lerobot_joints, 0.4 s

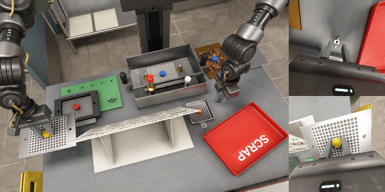R joints 107 43 -122 54 -65 20 -79, 664 -530 171, 24 1 -97, 6 -100 0, 28. L joints 99 17 -124 83 -60 12 74, 583 187 48, 0 0 -100, 99 13 0, 32. Torso joints 765. Base. Camera 996 -152 865, -51 0 -86, 16 98 -9
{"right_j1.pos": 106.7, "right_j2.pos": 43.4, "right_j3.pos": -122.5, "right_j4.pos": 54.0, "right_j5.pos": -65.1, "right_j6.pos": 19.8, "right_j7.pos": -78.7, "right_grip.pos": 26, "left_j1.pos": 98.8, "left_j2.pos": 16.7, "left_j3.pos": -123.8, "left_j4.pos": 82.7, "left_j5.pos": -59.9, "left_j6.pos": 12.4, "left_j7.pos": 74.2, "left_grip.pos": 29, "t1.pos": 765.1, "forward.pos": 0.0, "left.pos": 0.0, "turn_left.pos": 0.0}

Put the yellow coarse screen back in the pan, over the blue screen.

{"right_j1.pos": 120.4, "right_j2.pos": 51.2, "right_j3.pos": -121.7, "right_j4.pos": 75.2, "right_j5.pos": -73.9, "right_j6.pos": 15.4, "right_j7.pos": -69.8, "right_grip.pos": 0, "left_j1.pos": 98.9, "left_j2.pos": 16.7, "left_j3.pos": -123.8, "left_j4.pos": 82.8, "left_j5.pos": -59.9, "left_j6.pos": 12.3, "left_j7.pos": 74.2, "left_grip.pos": 29, "t1.pos": 764.4, "forward.pos": 0.2, "left.pos": 0.0, "turn_left.pos": 0.0}
